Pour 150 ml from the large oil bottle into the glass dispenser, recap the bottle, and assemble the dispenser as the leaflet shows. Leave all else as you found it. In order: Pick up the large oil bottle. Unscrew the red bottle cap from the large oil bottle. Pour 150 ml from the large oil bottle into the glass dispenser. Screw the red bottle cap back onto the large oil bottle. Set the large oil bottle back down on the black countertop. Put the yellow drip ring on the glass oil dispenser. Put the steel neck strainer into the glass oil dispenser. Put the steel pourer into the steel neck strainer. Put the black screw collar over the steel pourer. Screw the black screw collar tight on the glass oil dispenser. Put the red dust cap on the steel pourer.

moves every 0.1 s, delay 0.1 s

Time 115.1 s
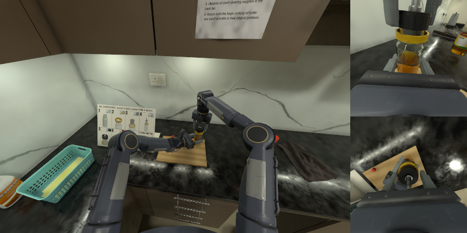C537 R538634388499600499598500480063e570581317 L542655390589517542542500409058e446594325

R500499499500449500500
R500499499500449501500
R500499499501450501500
R499499498501449500500
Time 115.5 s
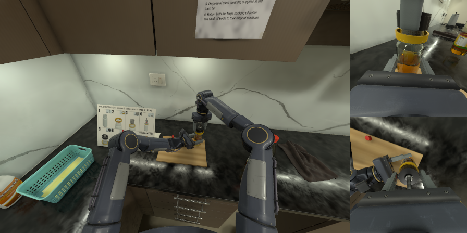C537 R538634388499600499585501553063e571583318 L542655390589517542542500409058e446594325

R499500498500449500500
R500500499500450500500
R500499499500450500500
R499499499500449500500
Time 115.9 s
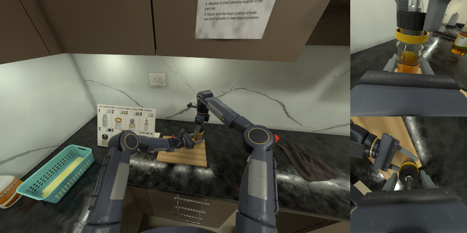C537 R538634388500600499522501597063e572585319 L542655390589517542542500409058e446594325

R499499499500451501500
R500499499500459501500
R500499498500470500500
R499499498501484500500
